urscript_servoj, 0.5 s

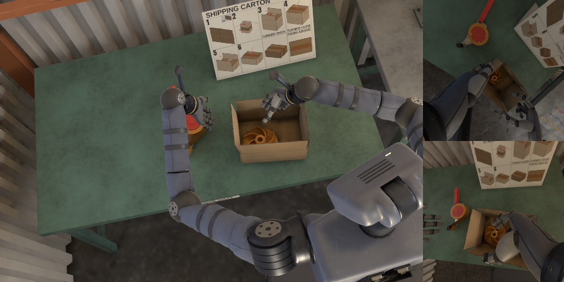R joints 57 14 -66 88 51 -73 102, 546 96 272, -23 68 -70, 81 -26 -53, 72, tips 15 3 124, 23 91 126, 6 91 125, -10 40 66, -21 39 60. L joints 46 38 -25 79 79 -99 96, 577 223 338, -13 -92 -38, -24 -34 91, 30, tips 55 -104 74, 27 -144 97, 4 -153 102, -18 -142 101, -40 -123 85. Torso joints 854. Base. Camera -93 280 1674, 39 1 -92, -26 -96 -12
servoj([1.0006, 0.2404, -1.1598, 1.5284, 0.8903, -1.2724, 1.7848]) # right
rq_move(63) # right
set_thumb([0.015, 0.003, 0.124]) # right
set_index([0.023, 0.091, 0.126]) # right
set_middle([0.006, 0.091, 0.125]) # right
set_ring([-0.010, 0.040, 0.066]) # right
set_little([-0.021, 0.039, 0.060]) # right
servoj([0.8072, 0.6616, -0.4367, 1.3810, 1.3725, -1.7351, 1.6818]) # left
rq_move(177) # left
set_thumb([0.055, -0.104, 0.074]) # left
set_index([0.027, -0.144, 0.097]) # left
set_middle([0.004, -0.153, 0.102]) # left
set_ring([-0.018, -0.142, 0.101]) # left
set_little([-0.040, -0.123, 0.085]) # left
set_torso([0.854])
set_base([0.000, 0.000, 0.0000])

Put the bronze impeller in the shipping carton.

servoj([1.0537, 0.2187, -1.2436, 1.4930, 0.8707, -1.2075, 1.4741]) # right
rq_move(61) # right
set_index([0.024, 0.091, 0.125]) # right
servoj([0.8086, 0.6622, -0.4362, 1.3805, 1.3734, -1.7367, 1.6818]) # left
rq_move(176) # left
set_index([0.027, -0.144, 0.096]) # left
set_middle([0.005, -0.153, 0.102]) # left
set_ring([-0.018, -0.145, 0.097]) # left
set_little([-0.040, -0.122, 0.085]) # left
